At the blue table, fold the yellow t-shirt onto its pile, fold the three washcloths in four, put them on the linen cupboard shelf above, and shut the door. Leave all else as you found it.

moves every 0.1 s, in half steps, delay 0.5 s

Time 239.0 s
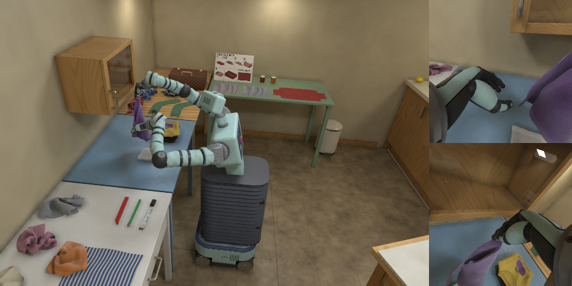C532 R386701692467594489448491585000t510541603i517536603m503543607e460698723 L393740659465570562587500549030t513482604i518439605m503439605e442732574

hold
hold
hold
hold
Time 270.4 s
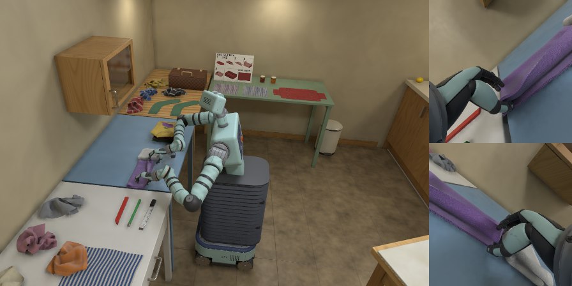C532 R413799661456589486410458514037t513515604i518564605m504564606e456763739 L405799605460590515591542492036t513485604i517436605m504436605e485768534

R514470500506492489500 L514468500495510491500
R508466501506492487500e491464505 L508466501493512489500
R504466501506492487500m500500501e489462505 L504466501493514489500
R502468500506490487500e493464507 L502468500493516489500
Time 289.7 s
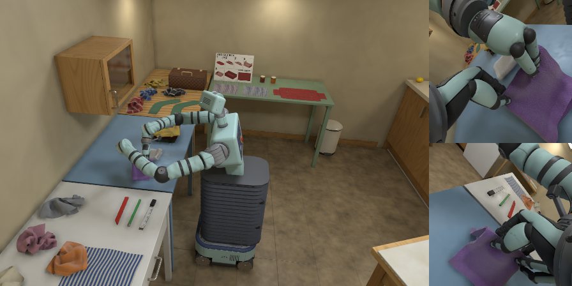C532 R409780633500600498491498400002t512525604i518539605m503541606e449748717 L389780636500600504491504401003t513474605i518459605m504459605e444754571

R505484535506500499500 L506482533506500501500
R506488533506500499500 L506488533504500501500t505459478
R507492523504500499500 L505492525
R504496515 L502494514502500500500
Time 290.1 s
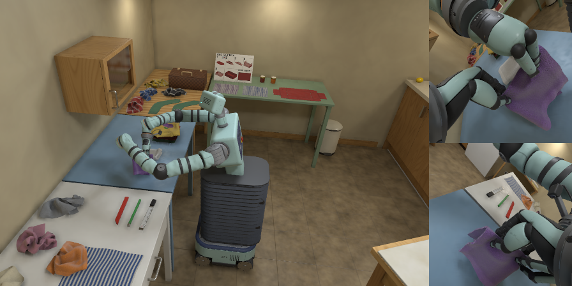C532 R409773637500600502491502400002t512525604i518539605m503541606e448742719 L390773639500600506491506401003t513474605i518459605m504459605e442750573

R503498508502500500500 L503496506
hold
Lm501515491
L502496502
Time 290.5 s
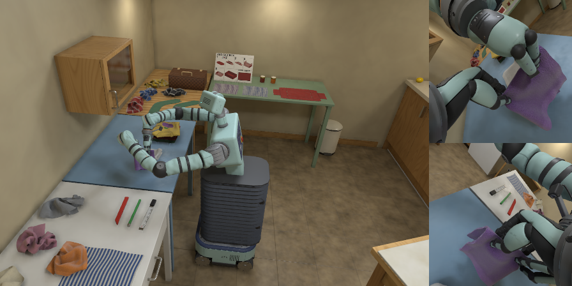C532 R410770644501600506491506401002t512525604i518539605m503541606e449739723 L391770646501600510491510401003t513474605i518459605m503459606e441750576

hold
hold
hold
hold
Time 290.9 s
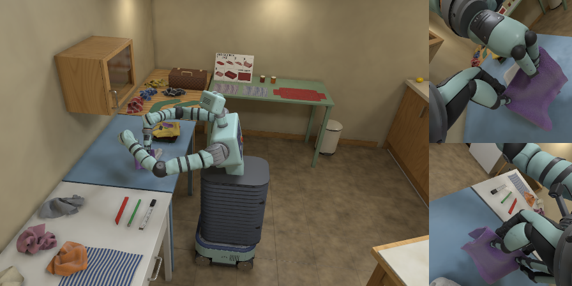C532 R410770645501600507491507401002t512525604i518539605m503541606e449739725 L391770647501599510491511401003t513474605i518459605m503459606e441750577

hold
hold
hold
hold
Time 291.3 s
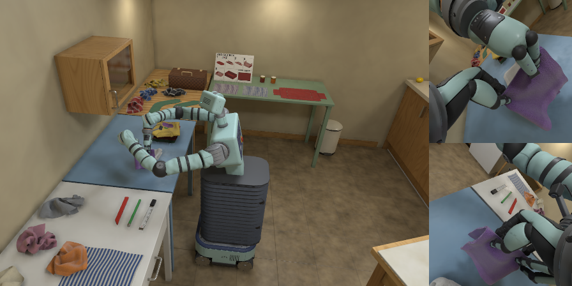C532 R410770645501600507491507401002t512525604i518539605m503541606e449739724 L391770647501599511491511401003t513474605i518459605m504459606e441750577

hold
hold
hold
R506496503
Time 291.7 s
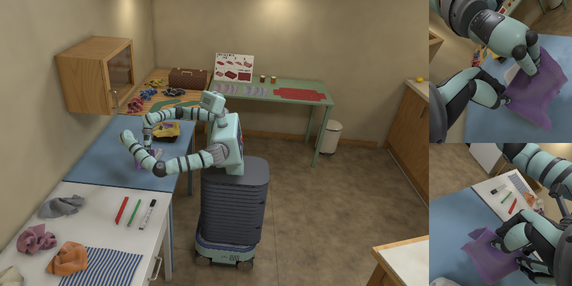C532 R410770645501600507491507401002t512525604i518539605m503541606e449739724 L391770647501599511491511401003t513474605i518459605m504459606e441750577

R508496503 L506496503 B502501500
R511498506 L512496504 B504502500
R515498506 L513498506 B506503500
R519498507 L517500508 B507504500
R521498509 L521498509 B509506500
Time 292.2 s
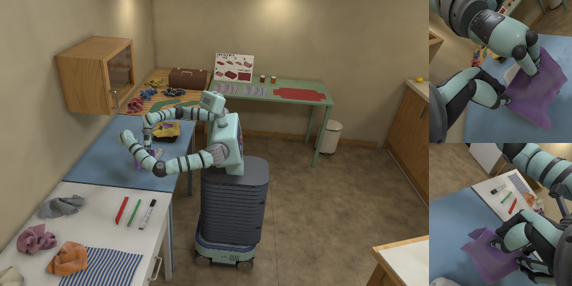C532 R410770645501600507491507401002t512525604i518539605m503541606e449739724 L391770647501599511491511401003t513474605i518459605m504459606e441750577

R525496511 L525496509 B511507500
R529496512 L527496510 B512507500
R528498514 L529498512 B512507500
R530498514 L530498514 B513507500
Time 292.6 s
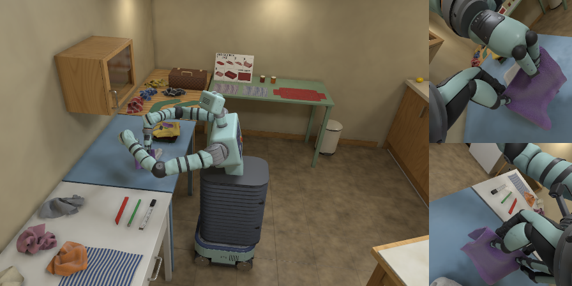C532 R410770645501600507491507401002t512525604i518539605m503541606e447739726 L391770647500599511491511401003t513474605i518459605m504459606e439750576

R532496514 L531496512 B513507500
R530496514 L529496512 B513507500
R529498512 L529498512 B512507499
R527498510 L527498510 B511507499
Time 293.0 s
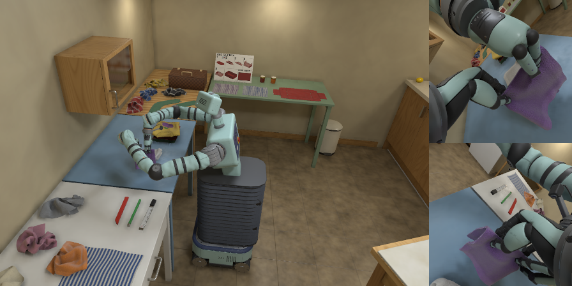C532 R410770645500600507491507401002t512525604i518539605m503541606e443739728 L391770647500599511491511401003t513474605i518459605m504459606e435751572

R523496511 L523496509 B510506500
R521496509 L519496509 B508505500
R517498508 L515498506 B506503500
R513496506 L512496504 B504502500
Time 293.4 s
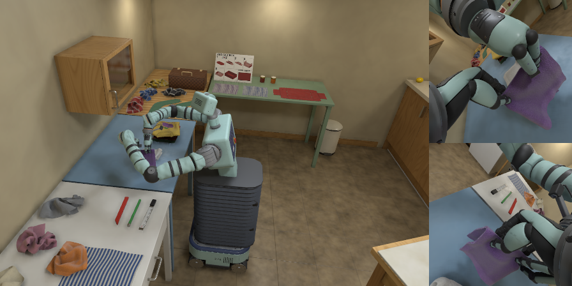C532 R410770645501600507491507401002t512525604i518539605m503541606e439739731 L391770647500599510491510401003t513474605i518459605m504459606e430752567

L507496505
hold
hold
hold
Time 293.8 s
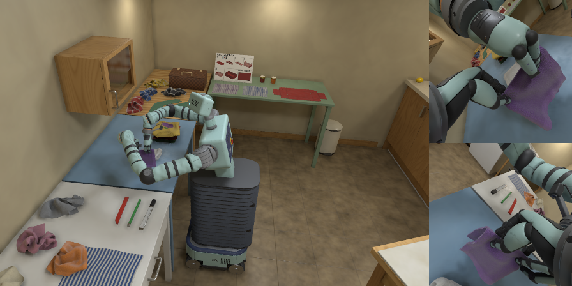C532 R410770645501600507491507401002t512525604i518539605m503541606e435739732 L391770647500599511491511401003t513474605i518459605m504459606e426752564

hold
L502498500
hold
Li496527483
